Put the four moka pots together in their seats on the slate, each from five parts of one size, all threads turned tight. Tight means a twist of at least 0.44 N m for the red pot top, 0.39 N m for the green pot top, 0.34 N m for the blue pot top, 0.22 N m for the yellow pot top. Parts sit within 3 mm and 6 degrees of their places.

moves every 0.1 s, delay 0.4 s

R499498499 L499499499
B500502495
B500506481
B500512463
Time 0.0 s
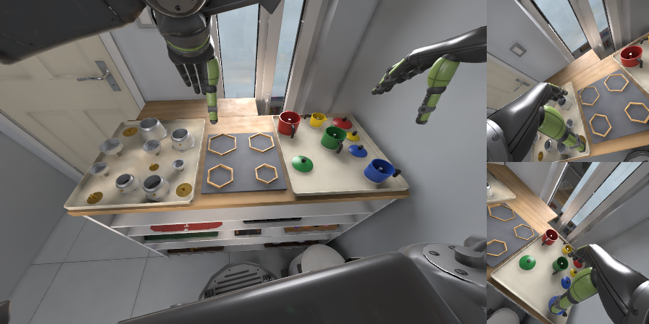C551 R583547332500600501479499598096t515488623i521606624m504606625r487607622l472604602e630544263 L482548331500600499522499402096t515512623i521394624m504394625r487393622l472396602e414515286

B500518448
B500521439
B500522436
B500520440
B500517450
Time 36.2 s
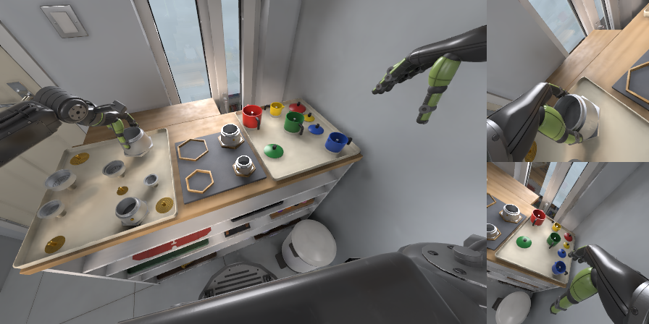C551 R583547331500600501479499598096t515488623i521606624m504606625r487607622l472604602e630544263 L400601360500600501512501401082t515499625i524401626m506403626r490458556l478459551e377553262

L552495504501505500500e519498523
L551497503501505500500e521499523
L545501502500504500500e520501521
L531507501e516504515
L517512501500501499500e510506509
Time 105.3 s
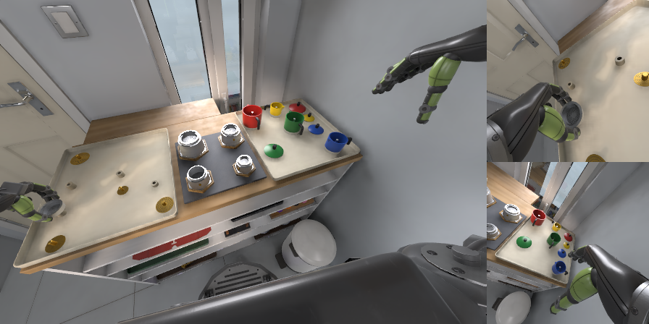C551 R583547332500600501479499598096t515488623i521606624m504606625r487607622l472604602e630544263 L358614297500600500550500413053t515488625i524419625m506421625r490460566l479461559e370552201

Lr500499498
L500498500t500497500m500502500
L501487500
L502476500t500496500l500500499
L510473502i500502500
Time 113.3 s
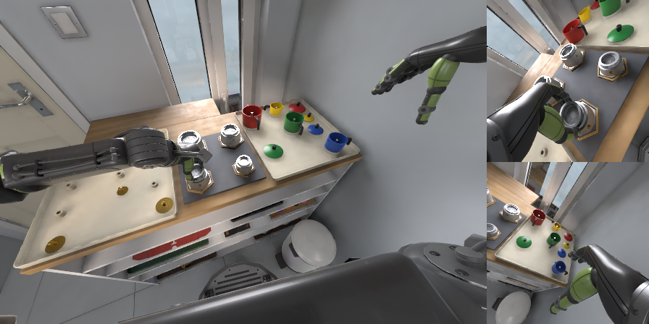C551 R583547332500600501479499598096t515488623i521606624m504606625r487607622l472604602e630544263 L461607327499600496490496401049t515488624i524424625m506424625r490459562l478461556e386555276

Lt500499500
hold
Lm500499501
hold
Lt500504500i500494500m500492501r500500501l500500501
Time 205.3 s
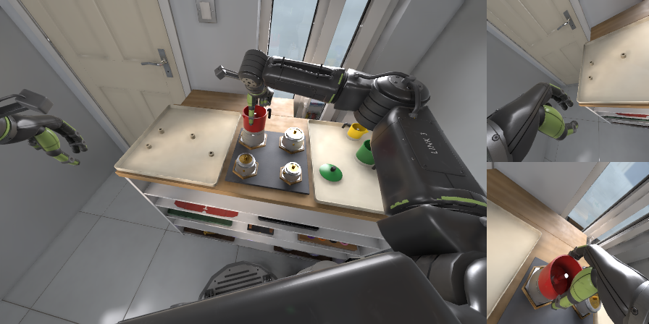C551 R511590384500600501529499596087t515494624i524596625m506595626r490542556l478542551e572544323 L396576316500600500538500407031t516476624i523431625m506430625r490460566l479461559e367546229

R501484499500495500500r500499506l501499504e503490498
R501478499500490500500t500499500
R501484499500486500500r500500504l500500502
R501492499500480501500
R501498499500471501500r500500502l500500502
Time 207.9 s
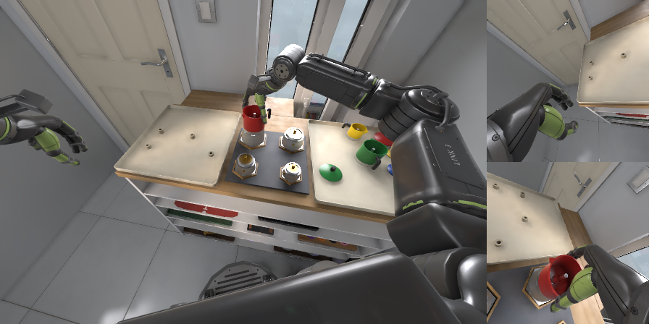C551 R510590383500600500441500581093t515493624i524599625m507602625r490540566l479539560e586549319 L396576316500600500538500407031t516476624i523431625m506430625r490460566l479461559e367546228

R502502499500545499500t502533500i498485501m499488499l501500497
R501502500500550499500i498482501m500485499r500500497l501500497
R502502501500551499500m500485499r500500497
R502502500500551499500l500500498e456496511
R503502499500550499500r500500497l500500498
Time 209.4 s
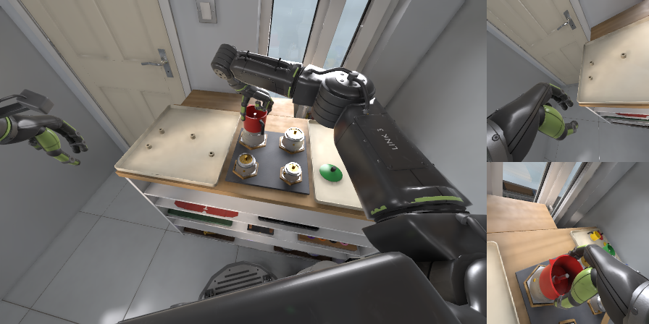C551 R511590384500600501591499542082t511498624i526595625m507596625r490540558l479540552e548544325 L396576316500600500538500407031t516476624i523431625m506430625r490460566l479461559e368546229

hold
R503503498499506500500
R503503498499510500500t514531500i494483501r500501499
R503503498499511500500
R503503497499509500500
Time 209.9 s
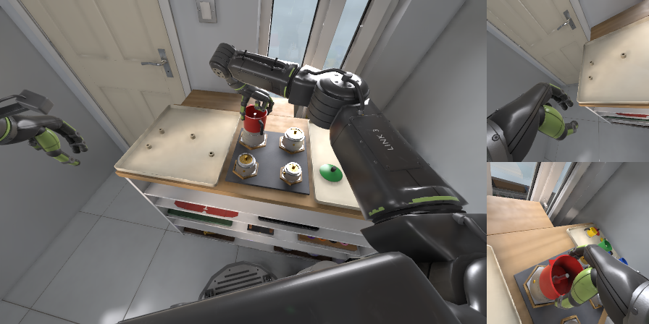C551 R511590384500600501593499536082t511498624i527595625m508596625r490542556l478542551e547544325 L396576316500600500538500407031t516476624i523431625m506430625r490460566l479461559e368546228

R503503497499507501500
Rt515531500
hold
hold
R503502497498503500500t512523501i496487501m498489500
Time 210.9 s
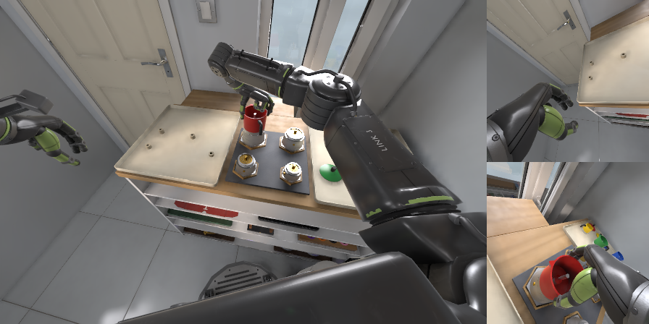C551 R511590384501600501596498528082t514498624i527595625m507596625r490543556l478542551e543544325 L396576316500600500538500407031t516476624i523431625m506430625r490460566l479461559e368546228

R501487499t502494499i497504500m499506500r500499503l500499503e495485497
R503476498i497503500r500498507l501498506e497481497
R510475494t501500500i499503500r500499503l500500503e509481498
R520482488500499500500l500500503e525481499
R532491483500495500500r500500502l500500502e543477497
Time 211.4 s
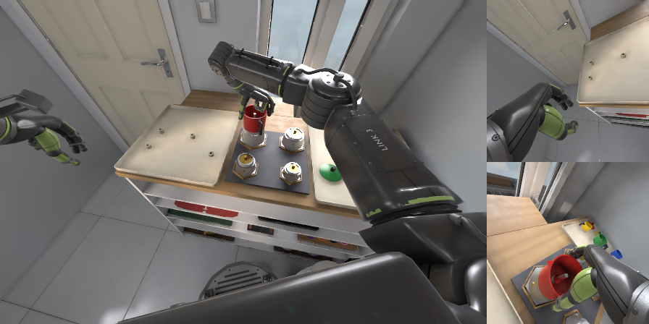C551 R511590383501600500597499525096t514490623i526601625m507603625r490542557l478541553e543544325 L396576316500600500538500407031t516476624i523431625m506430625r490460566l479461559e368546228

R541499478500490500500i500501500e556474492
R547504474499489500500e560478487
R547505472499489500500r500500502l501500501e559488484
R547506471499490500500r500500502e559497481
R547506472500490500500e557502478
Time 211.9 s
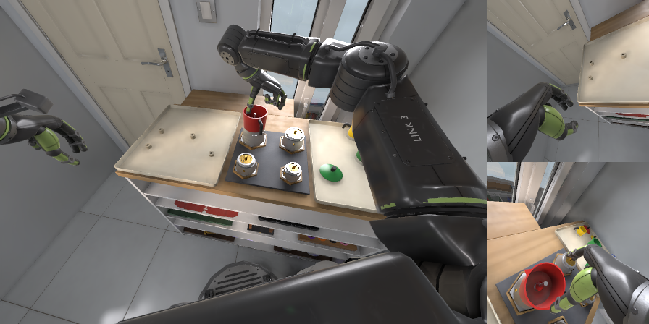C551 R521581378501600501595499530096t515489623i524603625m506605625r490541562l478540558e554532323 L396576316500600500538500407031t516476624i523431625m506430625r490460566l479461559e368546228

R548506473500490500500r500499501l500499501e555505474
R549505472499490500500r500499501e553508470
R548505472499491500500e550511466
R548506472500491500500
R547506473500490500500
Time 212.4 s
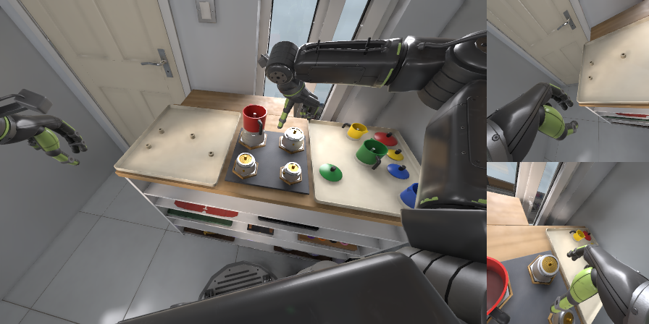C551 R546584364500600501587499549096t515489623i524604625m506605625r490541565l479540559e586526314 L396576316500600500538500407031t516476624i523431625m506430625r490460566l479461559e367546228

R548506473499490499500
R548506472499491499500
R547506472500491500500
R547506472500491500500
R548506472500491500500
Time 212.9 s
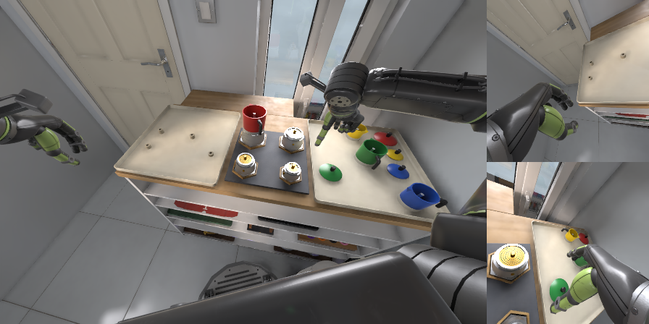C551 R571588349500600500577500564096t515489623i524604625m506605625r490540566l479539560e614534294 L396576316500600500538500407031t516476624i523431625m506430625r490460566l479461559e367546229

R548506472500490500500
R547506472499490500500e501546439
R546506472499490500500e493543445
R546507472500490500500e488537448
R547507472500490499500e485529452
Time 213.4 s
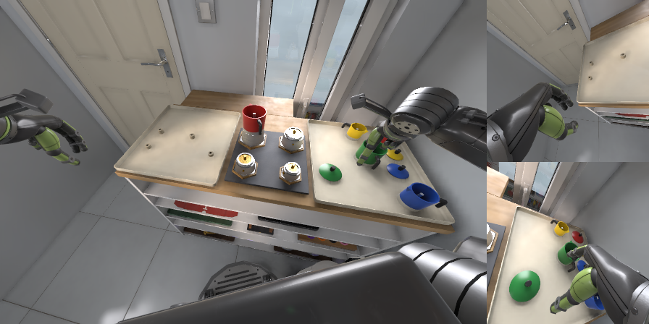C551 R597592335500600501564500577096t515489623i524604625m506605625r490540566l479539560e631555263 L396576316500600500538500407031t516476624i523431625m506430625r490460566l479461559e367546229

R546507473500490499500e484523460
R542508476500490500500e486516468
R537510479500490500500e488512475
R526513485e490509483
R516516491e492507488
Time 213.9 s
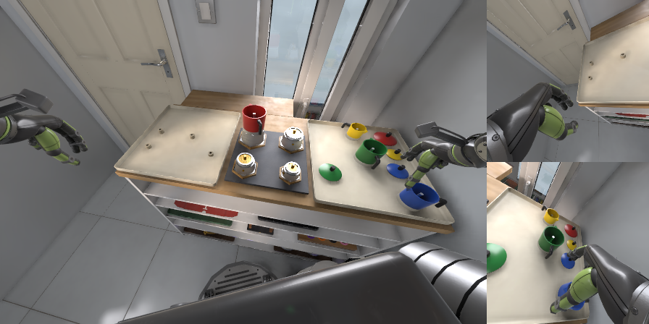C551 R622595321500600501549499587096t515489623i524604625m506605625r490540566l479539560e627577233 L396576316500600500538500407031t516476624i523431625m506430625r490460566l479461559e367547229

R507513496e495504494
R501506499
hold
hold
hold
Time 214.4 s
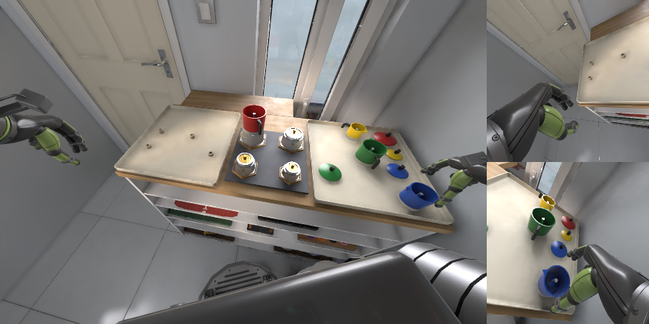C551 R638603312500600501540499592096t515489623i524604625m506605625r490540566l479539560e621583221 L396576316500600500538500407031t516476624i523431625m506430625r490460566l479461559e367546229

hold
hold
R498500502
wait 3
R497510499t500513501i500489501m500491500
R495520499t500516501i500487501m500488500
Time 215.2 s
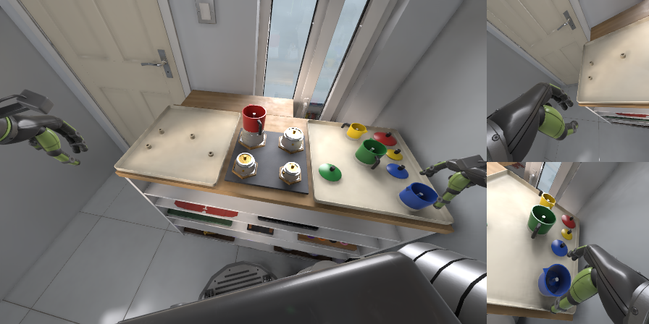C551 R637604312500600501540499592096t515489623i524604625m506605625r490540566l479539560e620584220 L396576316500600500538500407031t516476624i523431625m506430625r490460566l479461559e367546229

R496520499i500488500m500488500
R498513499t500511500i500491499m500488500e496506498
R499506500t500506500i500491500m500489500
Rt500503500i500496500m500495500
R500500501t500502500i500499500m500500499
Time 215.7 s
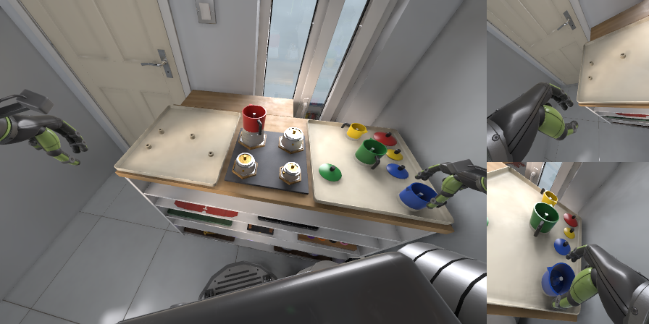C551 R636608312500600501540499592082t515499625i524594626m506597625r490540566l479539560e619585218 L396576316500600500538500407031t516476624i523431625m506430625r490460566l479461559e367546229

R500498500t500510500i499498500m500498500r500501499l500501499
R498488500t500517499i499494500m500494499r500500497l501500497
R494478501t501520499i499491500m500491499
R483474505t501518499r500500497l501501497e507493510
R473476507499498500500i499490500m500490499r500500497l501501497e508494513
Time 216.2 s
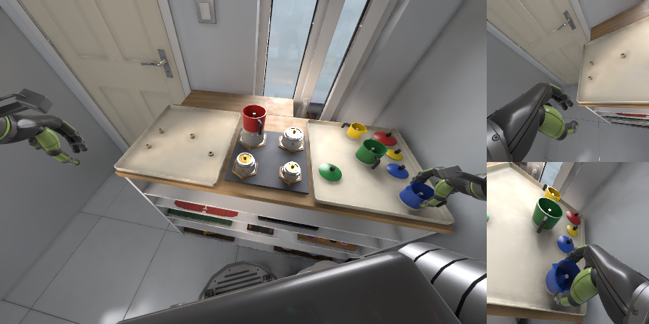C551 R636612312500600501540499592065t515507624i524586625m506587625r490540566l478539560e618586218 L396576316500600500538500407031t516476624i523431625m506430625r490460566l479461559e367546229

R474483507500492500500r500500497e506495509
R481491505500486500500t501518498r500500497l500500498e503498504
R484495504500482500500e502498503
R483495504500481500500r500501497l500500498e502498504
R477495505500481500500e503497506
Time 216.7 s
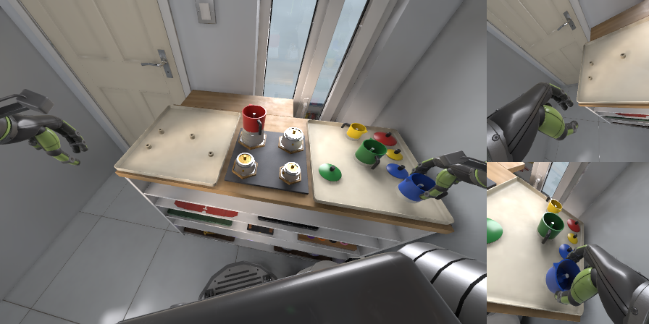C551 R628601314500600500537500593062t515509625i524586626m506587625r490540561l479540555e621583221 L396576316500600500538500407031t516476624i523431625m506430625r490460566l479461559e367546229

R472495507500481500500e504498509
R468495508500481500500r499501499l500501499
R467495508499481500500
R466494508499481500500
R466494508500482501500r500501499l500501499e507494517
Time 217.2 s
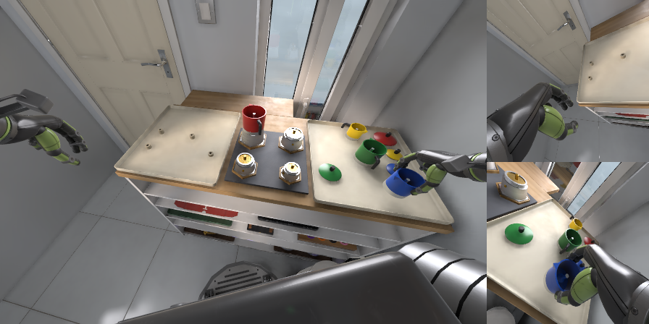C551 R617599316501600500505499600062t515509624i524586626m506586625r491541558l479540553e622582224 L396576316500600500538500407031t516476624i523431625m506430625r490460566l479461559e367546229

R466495508500482501500e506495519
R467495508500481500500e507491521
R466494509500481500500e508488521
R467494508500482500500e507487523
R467494509500481501500e506484526
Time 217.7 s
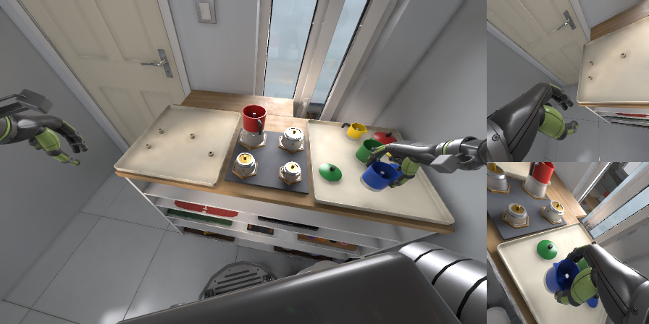C551 R599596321500600500470500595062t515509624i524586626m506586625r490542556l478541552e626578231 L396576316500600500538500407031t516476624i523431625m506430625r490460566l479461559e367546229

R466495508500481501500e505483527
R467494508500482500500
R466494508500481500500
R466495508500481501500
R467494508500482501500
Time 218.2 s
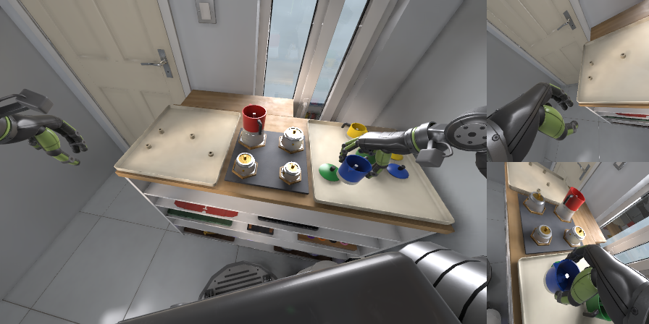C551 R581594325500600500438501579062t515509624i524586626m506586625r490542556l478542551e630571244 L396576316500600500538500407031t516476624i523431625m506430625r490460566l479461559e367546229

R467494507500482500500
R466494507500481500500
R466494507500481501500
R466494508500481501500
R467494508500482501500
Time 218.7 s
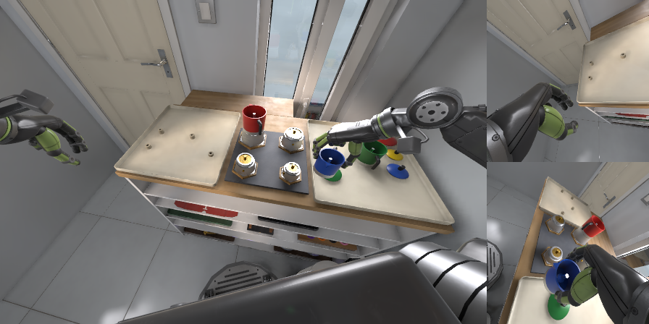C551 R561591330501600500413501550062t515509624i524586626m506586625r490542556l478542551e630555264 L396576316500600500538500407031t516476624i523431625m506430625r490460566l479461559e367546229

R466494507501482501500e480472534
R467494507501481500500e477474534
R467493507500481500500
R467494506500481501500
R467494507500481501500
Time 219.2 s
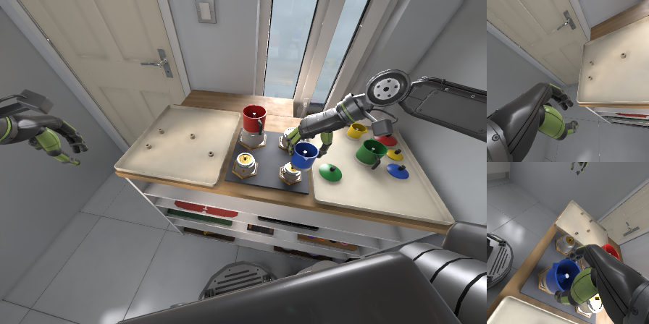C551 R544589334500600499402501520062t515509624i524586626m506586625r490542556l478542551e625543280 L396576316500600500538500407031t516476624i523431625m506430625r490460566l479461559e367546229

R467494507500481500500
R468494506500482500500
R473495505500482501500e468494525
R478496504500482501500
R483498503500482501500
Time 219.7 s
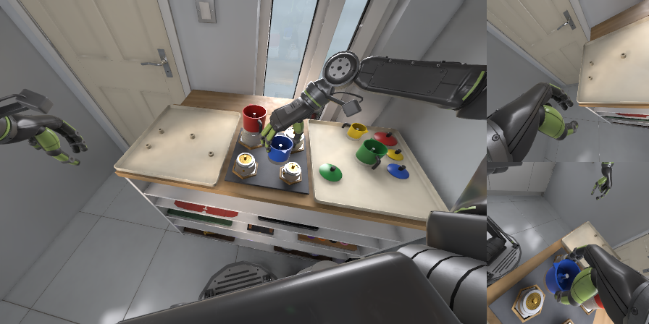C551 R526586338501600500401501484062t515509624i524586626m506586625r490542556l478542551e610532299 L396576316500600500538500407031t516476624i523431625m506430625r490460566l479461559e367546229

R486499503500482501500
R481501505500486500500
R474504506501491500500
R476511505e475502512
R485516503
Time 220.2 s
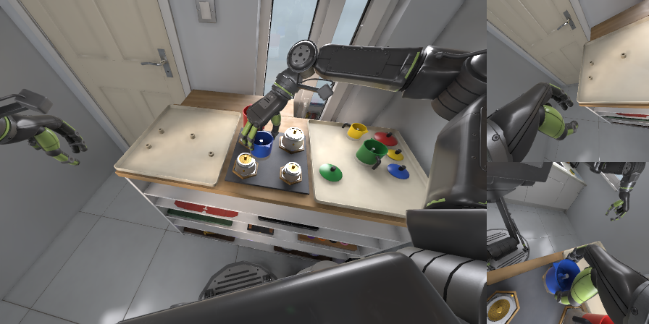C551 R513585341500600500413500451062t515509624i524586626m506586625r490542556l478542551e594530312 L396576316500600500538500407031t516476624i523431625m506430625r490460566l479461559e367546229

R494513501
R500508499
R502503499500500500500
R501501499
hold
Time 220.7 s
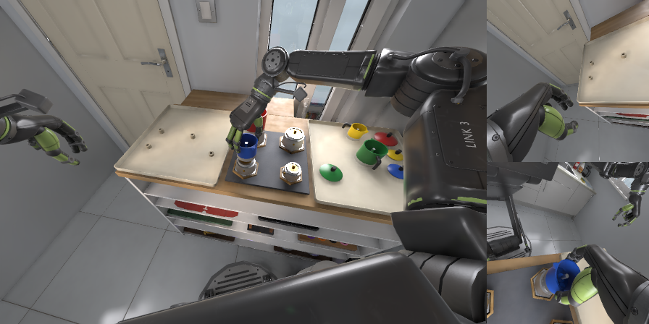C551 R502591344501600500419501441062t515509624i524586626m506586625r490542556l478542551e581532318 L396576316500600500538500407031t516476624i523431625m506430625r490460566l479461559e368546228

R501499499
hold
hold
hold
hold
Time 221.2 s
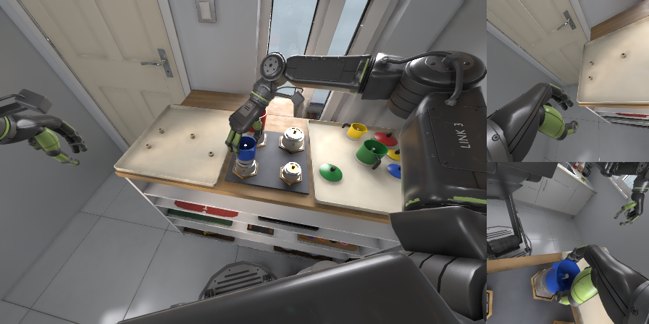C551 R502593344501600500419501441062t515509624i524586626m506586625r490542556l478542551e580534319 L396576316500600500538500407031t516476624i523431625m506430625r490460566l479461559e367546228

R502499499
R503498498
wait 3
Rt500518498i500491499r500501500
hold
R501499499
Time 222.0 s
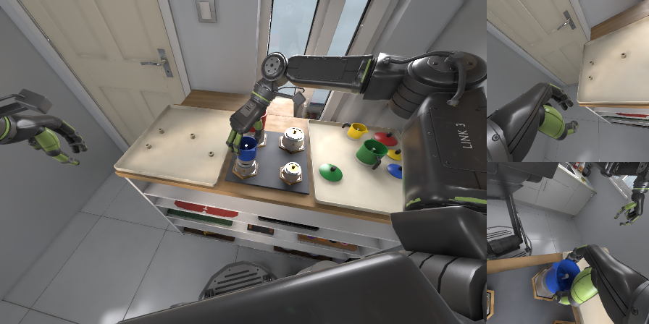C551 R503593343501600500419501442062t515509624i524586626m506586625r490542556l478542551e581534319 L396576316500600500538500407031t516476624i523431625m506430625r490460566l479461559e367546228

hold
hold
R501501498502500502500
R501503498504500504500
R501504498
R501505498501500502500
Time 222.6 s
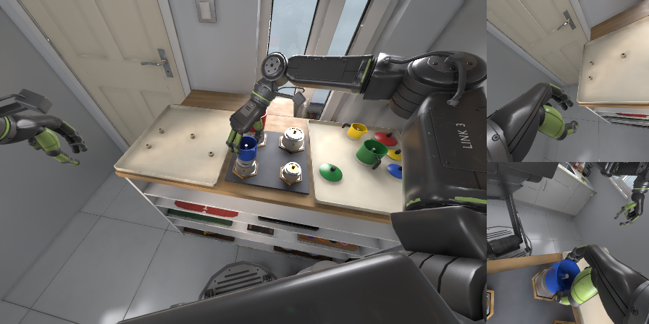C551 R503593343501600500419501442062t515509624i524585625m506586625r490543556l478542551e581534319 L396576316500600500538500407031t516476624i523431625m506430625r490460566l479461559e367546228

R501506499
R501505500
R501503499
R501502499
R501501499
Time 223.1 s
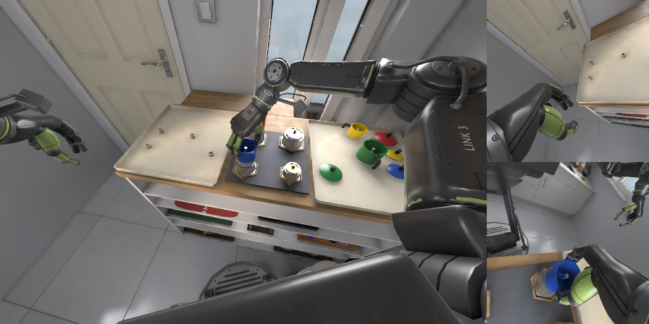C551 R502595343497600504419499442062t515509624i524585625m506586625r490543556l478542551e583535318 L396576316500600500538500407031t516476624i523431625m506430625r490460566l479461559e367546229

hold
hold
R501501500500510500500e505495497
R501501499500521500500
R501502499500535499500e518484487
R501502499500544499500t503519499i498491500
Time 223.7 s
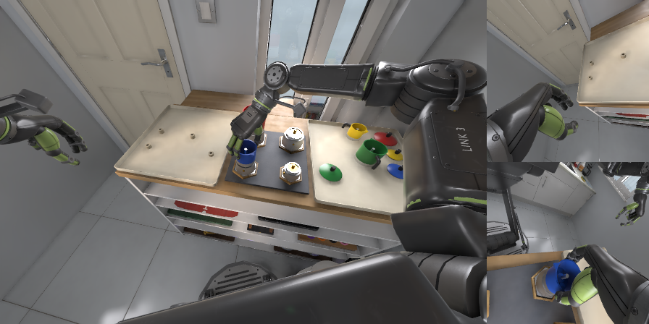C551 R502597343497600504419500442062t515509624i525585625m506586625r490543556l478542551e583537319 L396576316500600500538500407031t516476624i523431625m506430625r490460566l479461559e367546229

R501502500501544500500e508466483
R501503500501540500500
R501503500500535500500e477447485
R502503500500528500500e469450486
R503503500500522499500e473465489
